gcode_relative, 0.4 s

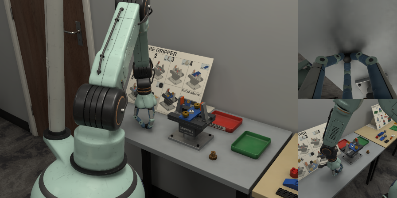R 327 316 796, 0 -9 -100, 80 -59 5, 17, tips 0 -17 146, 14 9 147, -13 8 146. Base. Camera -366 -781 1562, 48 75 -44, 83 -55 -3

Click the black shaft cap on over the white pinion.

G91 G1 X-0.8 Y-0.4 Z9.6
M100 (thumb) 0.0 11.7 -8.8
M100 (index) -14.0 -8.6 -14.8
M100 (middle) 13.5 -7.7 -13.9
